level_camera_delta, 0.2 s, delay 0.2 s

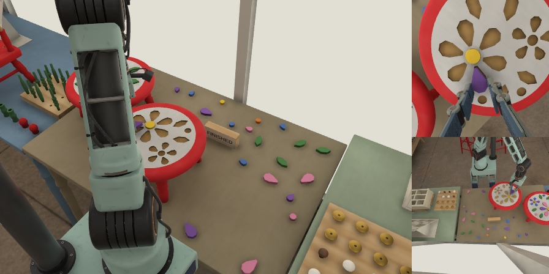R -241 717 743, 0 100 0, 37 0 -93, 30. Base. Camera 917, -1 73 69, 100 1 0

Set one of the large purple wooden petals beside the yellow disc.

R500507500500500500470 B500500500
